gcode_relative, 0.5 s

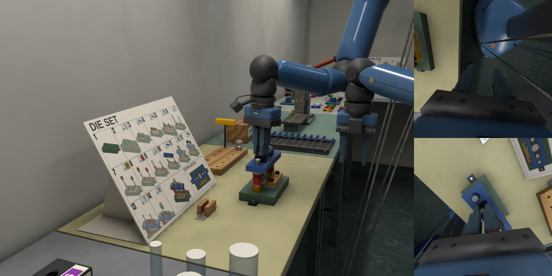R 423 49 136, 0 0 -100, 75 -66 0, 12. L 183 88 132, 0 0 -100, -96 29 0, 44. Base. Camera 440 1158 450, 12 -96 -25, -99 -12 0

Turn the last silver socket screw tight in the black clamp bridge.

T1 G91 G1 X0.1 Y0.0 Z0.0 A0.2 B0.3 C7.9 S26.9
